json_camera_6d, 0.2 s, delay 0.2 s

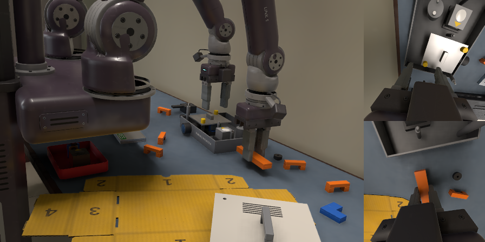R 169 77 844, -5 95 32, 91 -9 40, 23. L 101 -51 1096, -6 95 31, -86 11 -50, 57. Base. Camera 360, 6 -95 -31
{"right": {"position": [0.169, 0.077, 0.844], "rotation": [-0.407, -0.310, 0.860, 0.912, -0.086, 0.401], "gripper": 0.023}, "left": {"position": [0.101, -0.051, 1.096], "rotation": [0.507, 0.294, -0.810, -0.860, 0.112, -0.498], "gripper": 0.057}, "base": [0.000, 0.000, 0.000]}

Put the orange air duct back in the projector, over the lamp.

{"right": {"position": [0.150, 0.004, 0.882], "rotation": [-0.407, -0.309, 0.859, 0.912, -0.084, 0.402], "gripper": 0.000}, "left": {"position": [0.066, -0.082, 1.160], "rotation": [0.935, 0.154, -0.318, -0.350, 0.273, -0.896], "gripper": 0.057}, "base": [0.000, 0.000, 0.000]}
